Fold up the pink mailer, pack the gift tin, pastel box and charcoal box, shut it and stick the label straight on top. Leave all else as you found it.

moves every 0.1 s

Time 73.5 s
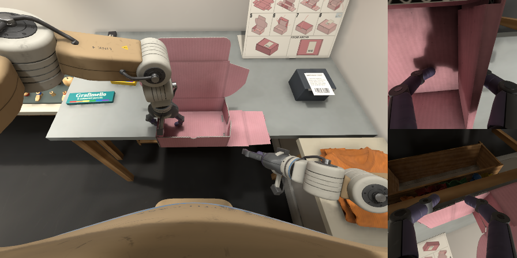C559 R554641308469575559407463499040t500471646i500528646e632574258 L478638336494598517400494499058t500539646i500464645e438544308 E500560

R502509501518507501500e480541464 Li500493504
R500512502523509501500 Li500493504
R499516502531512500500
R499513500529511499500 Li500492504
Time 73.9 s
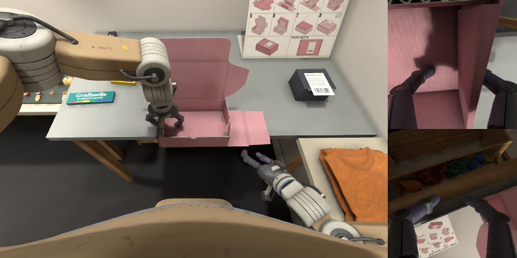C559 R555646309475558578408461499040t500471646i500528646e621592244 L478638336494598517400494499058t500539646i500464646e438544308 E500560

R499504499516507499500e474522479 Li500491504
hold
Li500490503
hold
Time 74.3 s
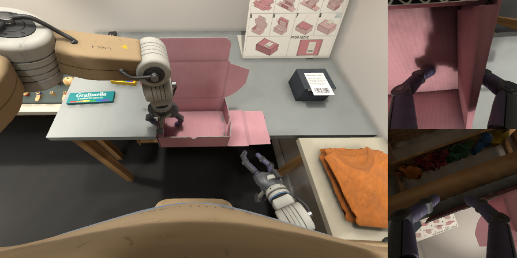C559 R556648309482541589407462499040t500471646i500528646e615597239 L478638336494598517400494499058t500539646i500464647e438544309 E500560

hold
Li500489502
R497498501 Li500488502
hold
Li500488502
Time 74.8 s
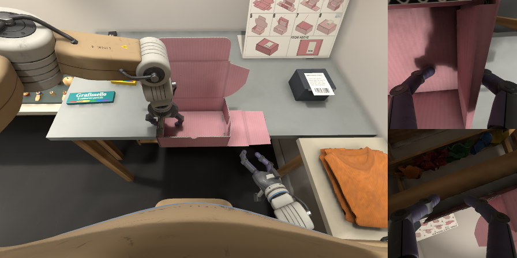C559 R555648310482541589408462499040t500471646i500528646e614597239 L478638336494598517400494499059t500539646i500463646e438544309 E500560

R499498500
Li500488502
R499499500501500499500 Li500487503
R498500501505501500500
R498500503509503500500e484510488
R498500505512505500500e477513482
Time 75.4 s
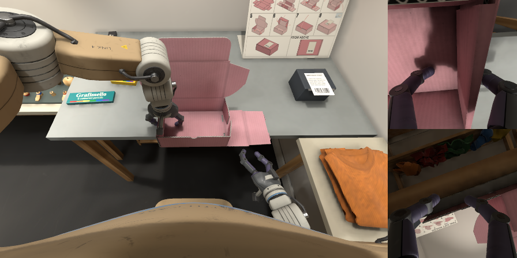C559 R555648311484535592407462498040t500471646i500528646e611599237 L478638336494598517400494499059t500539646i500463646e438544309 E500560

R497501505513506500500e473514482 Li500486503
R498501510514506500500e470514487
R498500516513505500500e469513493
R499494515504502505500e494503499
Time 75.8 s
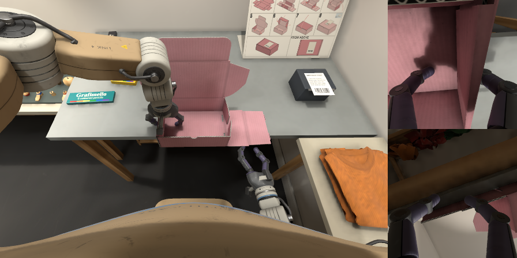C559 R554648315492516598407462498040t500471646i500528646e600605232 L478638336494598517400494499060t500539646i500463646e438544309 E500560

R500484509491496511500 Li500486502
R500479506482491514500
R498478505479487514500
R496479503478485513500i500504501
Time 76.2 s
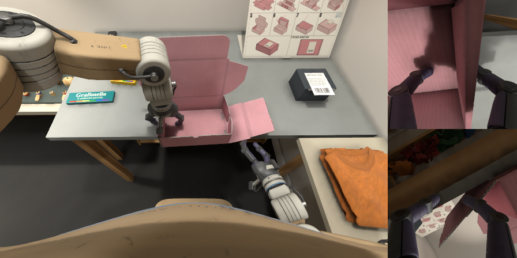C559 R554642318478533592415447499036t500471646i500524646e615597236 L478638336494598518400494498061t500539646i500461646e438544308 E500560

R496478503478484513500
R495477506479483513500i500507501
R494476510479482513500
R493477514480481513500i500508502 Li500490503
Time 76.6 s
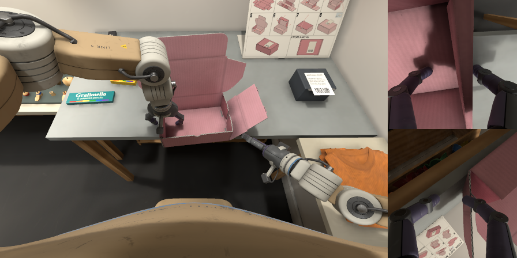C559 R551635320451551571427432498036t500471646i500524646e632578248 L478638336494598518400494498063t500539646i500459646e438544308 E500560

R492477520481480513500i500509502 Li500491503
R490479522482480512500i500509502 Li500492503
R487479523482480511500i500508501
R483479523483480507500i500505500 Li500493502
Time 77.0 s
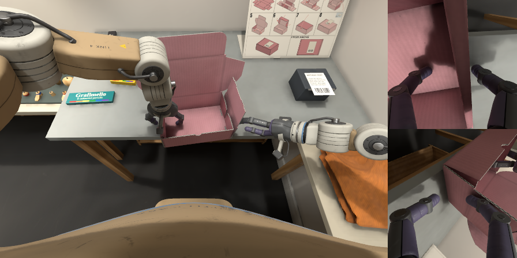C560 R546627328426554541441419498042t500471646i500530647e634568262 L478637336494598518400495498063t500539646i500459647e438544308 E500560

R480480522484480502500i500503500 Li500494502
R484484516489485500500
Ri500502501 Li500495502
R497497499
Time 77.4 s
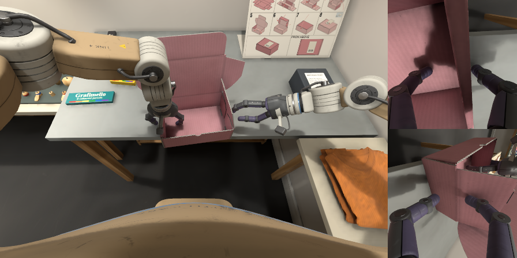C560 R541621334419556517443418499040t500471646i500528646e627566276 L478637336494598518400495498063t500539646i500459647e438544308 E500560

R498499498500499499500 Li500495503
Li500496502
hold
Li500497502
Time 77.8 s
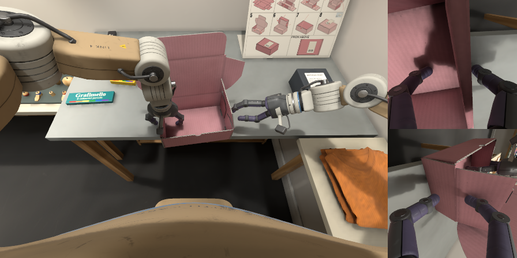C560 R540621334419556516443418499040t500471646i500528647e626566277 L478637336494598518400495498063t500539646i500460647e437544308 E500560

R496495505500497497500 L497509495
R495489515501493494500 L498509496
R493485522501491492500 L498509497i500498502
R492486522501492491500 L498509498
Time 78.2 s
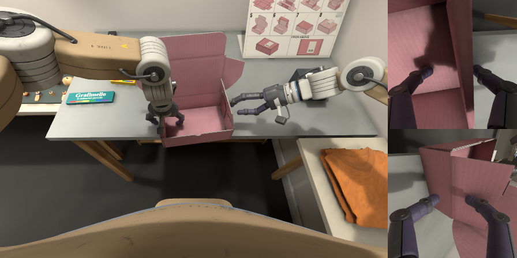C560 R539618339421560510439421494041t500471646i500528647e621562285 L478638336494598518400494498062t500539646i500461646e438544308 E500560

R487492514501494490500 L498509498
R480501504502497489500 Li500497503
R478507498503499485500
R482509497503500482500
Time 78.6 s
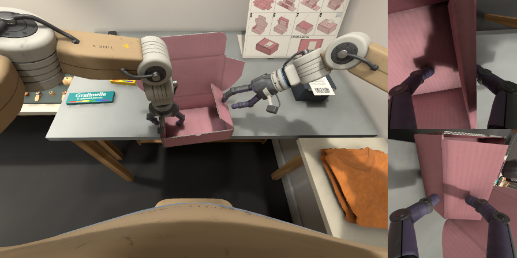C560 R533617343431572507428431490041t500471646i500528647e613558294 L479638336494598517400494499060t500539646i500463646e439544308 E500560

R487509497503500479500
R491510497503500478500i500503500e474485519
R493512498503500478500 Li500495503
R494515498504500478500i500501500
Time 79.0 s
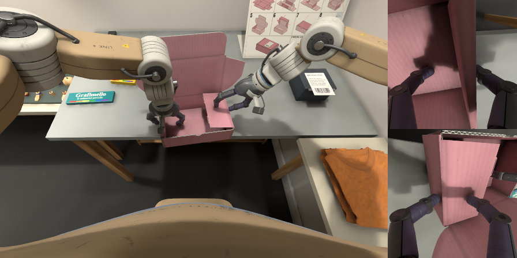C560 R530622342453588510412454488043t500471646i500531647e603553301 L479638336494598517400494499060t500539646i500462646e439544308 E500560

R495519498504500479500
R496523499503500480500t500505499i500492498
R499526499503499483500i500490498 Li500495503
R502527500503499487500t500505499
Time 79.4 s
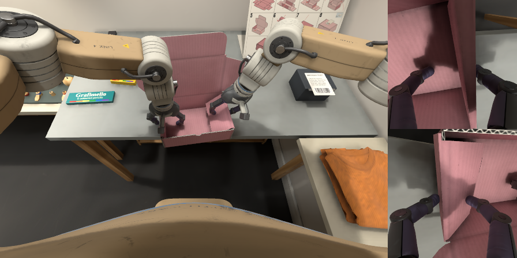C560 R529631342477596514403479486038t500473645i500528645e589552306 L479638336494598517400494499060t500539646i500462646e439544308 E500560

R503521499502500492500t500505499
Rt500505500i500494500 Li500495503
R501502499t500505499i500493499
hold
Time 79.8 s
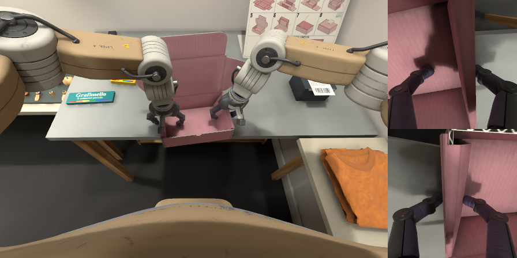C560 R530636342484598515402486486029t500477645i500523645e585554306 L479638336494598517400495499060t500539646i500462646e439544308 E500560

Rt500502500i500497500 Li500494503
Rt500501501i500499501
R500499499t500504499i500495499
R502500500500500498500t500510497i500487496
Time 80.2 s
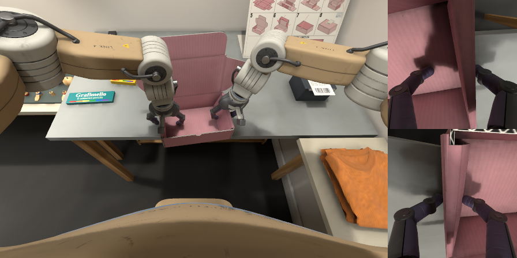C560 R530636342484598515402486486028t500478645i500523646e585554306 L479638336494598517400494499060t500539646i500462646e439544308 E500560

R503502500500500497500t500511496i500485495
R504502500501500496500t500511497i500483495
R504502500501500496500i500481494
Rt500510497i500480494
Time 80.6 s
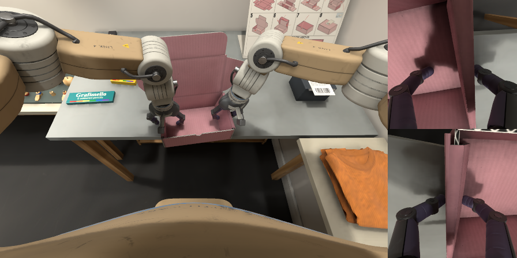C560 R531637342488598516402490486022t500482644i500521645e584554307 L479638336494598517400495499061t500539646i500462646e440544308 E500560

Rt500510496i500479493
Rt500511496i500478492
R504502500499500503500t500512495i500476491
R504501500498500510500t500513495i500475491
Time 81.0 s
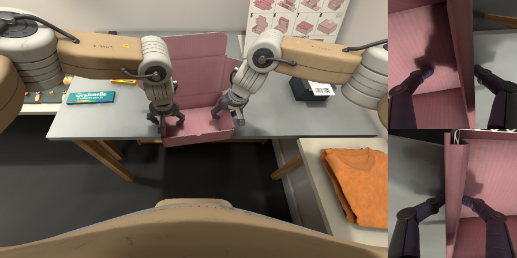C559 R532637343487598516402489485022t500483644i500521645e585554307 L479638337495598517400495499061t500539646i500461646e440544308 E500560

R505501500497500516500t500513494i500474490 Li500495503
R505500499497500519500t500514494i500473489
R504499499498500520500i500471487
R503498499498500520500i500469485
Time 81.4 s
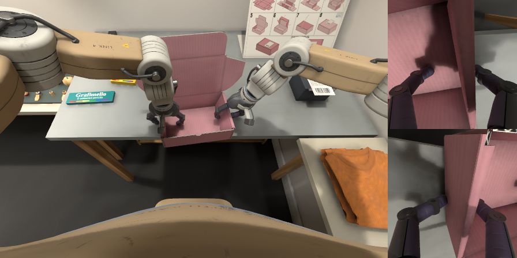C560 R532637342463592512407465486018t500486643i500521646e598558301 L479637336495598517400495499060t500539646i500462647e439544308 E500560

R502498500498500516500t500514495i500467484
R501497499499500509500t500516494
R499497499500500501500t500517493i500474486 Li500493503
R497497499501500494500t500519492i500475487
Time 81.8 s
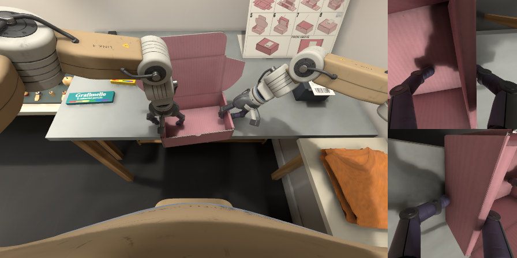C560 R533637342451587510413452487005t500488643i500510644e603561298 L479637336494598517400494499059t500539646i500463647e439544308 E500560

R497497499502500489500t500519491i500473485
R497497499502500487500t500520491i500472484
R497498499502500487500t500520490i500471483
R497498499502500487500t500521489i500471482 Li500492503
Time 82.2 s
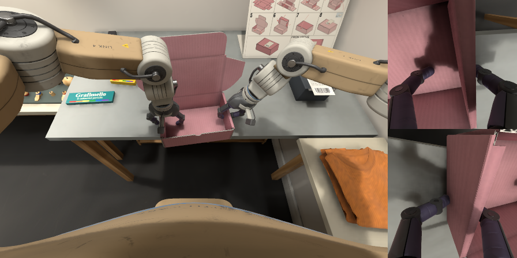C560 R533637342467594513406469486004t500489644i500510644e597558302 L479637336494598517400494499060t500539646i500462647e439544308 E500560

R497498499502500488500
Rt500522488i500471482
hold
Li500492502
Rt500518491i500478488
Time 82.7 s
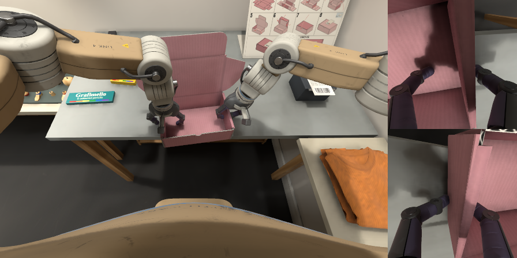C560 R532637342477596514403479486003t500489644i500509644e591556304 L479637336494598517400494499060t500539646i500462647e439544308 E500560

Rt500512494i500486493 L497498497500498504500t500504500i500486502
Rt500507497i500493497 L497476496500495504500i500486502e507483500
Rt500509496i500490496 L500454496500494502500t500504500i500487500e506461501
Rt500506497i500493497e498496501 L501442496500494500500i500502499e504446497
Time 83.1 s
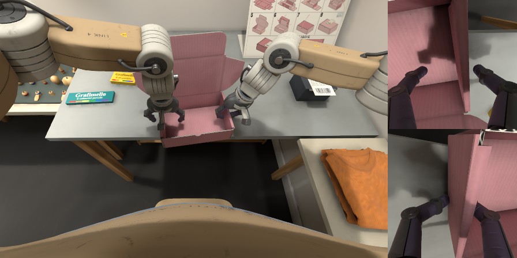C560 R532637342477596514403479486005t500489644i500510644e592556303 L479628335492598517400493494077t500543646i500449648e440536307 E500560

Rt500508497i500491497 L505447495501502496500i500507498e493450496
L512460496503517489500i500508499e474468497
Ri500491497 L518477498505529483500e459490498
L520486500506535481500e453503498
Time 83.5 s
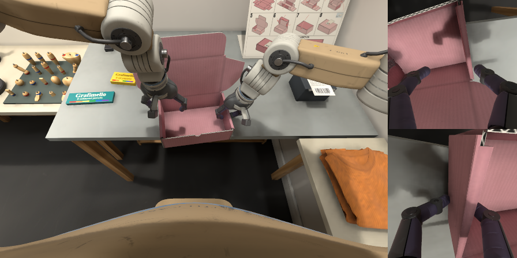C560 R532637342477596514403479486005t500489644i500511645e591555304 L484612334509597521401506513071t500544646i500456647e431522306 E500560

L521492500507536481500
R500499499t500508497i500490496 L523495500509535481500
L525498501512534481500
L527501503516532481500
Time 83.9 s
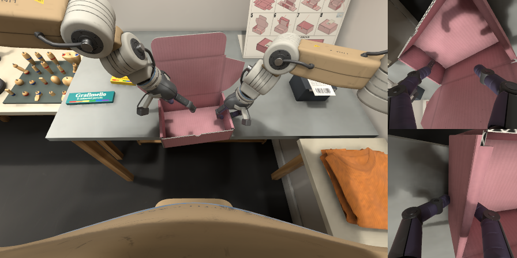C560 R533637342477596514403479486005t500489644i500511645e592555304 L495610335544588519424524560070t500544646i500457647e416528305 E500560

L529505504520531481500
L530507504523530482500
L532508505524528482500e500536499
L537510507524527482500e512535501
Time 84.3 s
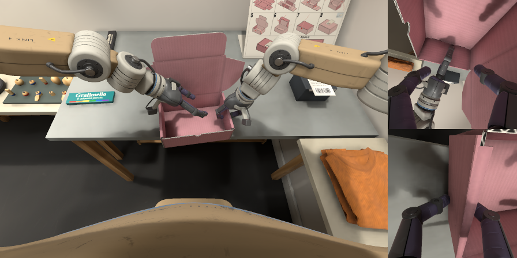C560 R533637342477596514403479486005t500489644i500511645e592555304 L508612337571568518463515592070t500544646i500457647e411541304 E500560

L544512507520522485500
L549513507512513491500
L544510505505505495500
L525505501502501498500
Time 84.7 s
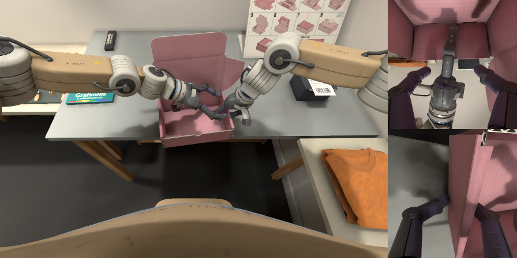C560 R533637342477596514403479486005t500490644i500511645e592555304 L527617340584554512486501599070t500544646i500457647e425552305 E500560

hold
hold
hold
hold
hold
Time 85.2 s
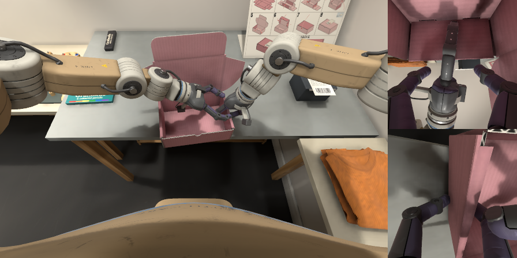C560 R533637342477596514403479486005t500490644i500511645e592555304 L529617340584553512485500599070t500544646i500457647e426553306 E500560

R501499497 L499499499
hold
hold
hold
L503503498
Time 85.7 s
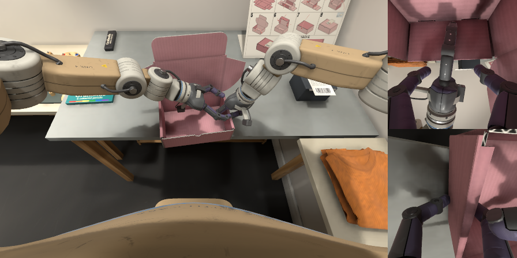C560 R533637342477596514403479486005t500490644i500511645e592555304 L529617340584553512485500599070t500544646i500457647e426553305 E500560

L505507498500501500500
L504510498
L500510499
L498511499
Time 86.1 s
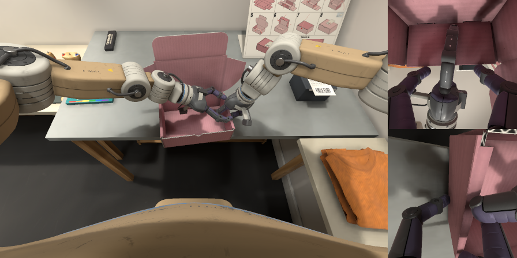C560 R533637342477596514403479486005t500490644i500511645e592555304 L530620340585552512486500599070t500543646i500456647e429556305 E500560

L497514498i500501500
Rt500509496i500488496 L497515498
Rt500512495i500485494
Rt500514493i500482492 Li500502500
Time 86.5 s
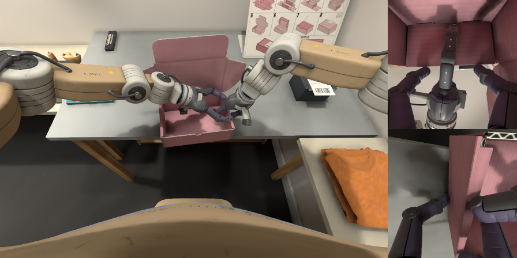C560 R533637342477596515403479486005t500490644i500511645e592555304 L531620341586550512486500599070t500543646i500456646e429557305 E500560

Rt500516492i500479490
Rt500518490i500476487 Li500503501
Rt500520489i500473485
Rt500515493i500479490
Rt500505498i500493497 Lt500502501i500504501
Rt500499500i500501500 L497516498
Rt500498500i500501500
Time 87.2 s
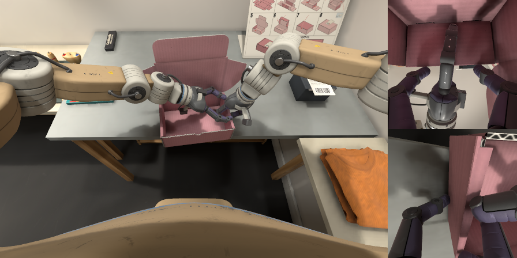C560 R533637342477596514403479486006t500489645i500512645e592555305 L531620341586550512486500599070t500543646i500455646e429557306 E500560

Ri500501500 Li500505501
hold
Lt500503501
Rt500501500 Li500506501
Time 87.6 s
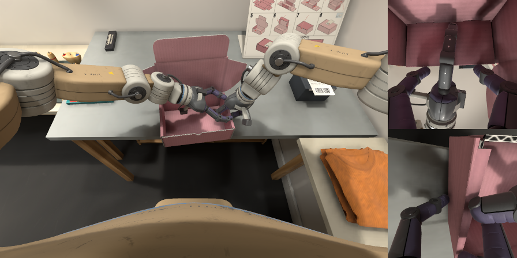C559 R533637342477596514403479486009t500487645i500513645e592555305 L531620342586550512486500599070t500543646i500456646e429557306 E500560

L496515497
Rt500502499i500499499 L497507498i500506501
L497498498
L496491499t500502500
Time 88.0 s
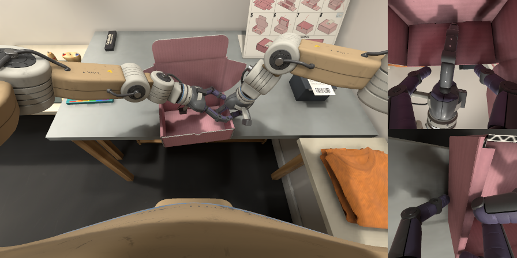C560 R533637342477596514403479486009t500488644i500513645e592555305 L530620341585551512486500599070t500544647i500457647e428556306 E500560

Ri500498500 L494484498
L495486497t500499499i500499499
Li500497499
Ri500497499 Li500496499
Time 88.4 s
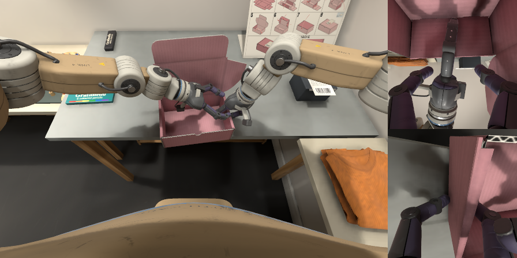C560 R533637342477596514403479486008t500488644i500513646e592555304 L528616340584553512486500599068t500544646i500460647e425553306 E500560

Lt500499500
Rt500494500i500504499 L496498499t500505500i500493500
Rt500478501i500519500 L477493496500499500500t500507500i500492500
Rt500476501i500523500 L457490494498496501500e461485495
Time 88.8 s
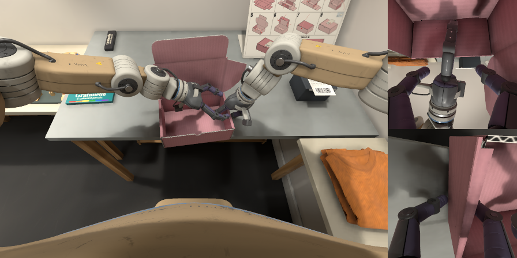C560 R533637341477596514403479486021t500481645i500518645e592555303 L525615339584553512486500599078t500548646i500453647e421552305 E500560

R499497498t500485501i500516501 L455491494490486504500
Rt500496501i500506501 L466495496482475506500
R501497499 L478498498479469508500
R501494499 L485500499478467508500
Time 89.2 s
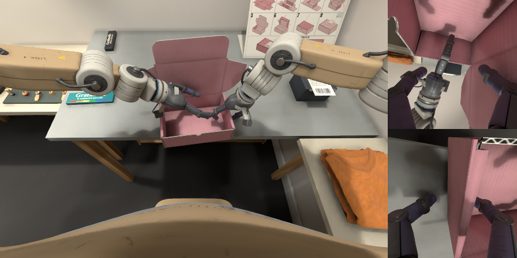C560 R533637341477596514403479486051t500466646i500534646e593555304 L511614338576561523461515591084t500551646i500450646e410546303 E500560

R504477500500500501500 L489501500478467508500
R507459499500501502500 L491503501479467508500e523486508
R512451496e516470501 L492505502479465508500e532486508
R518454490499501500500e518463499 L493509504480464508500
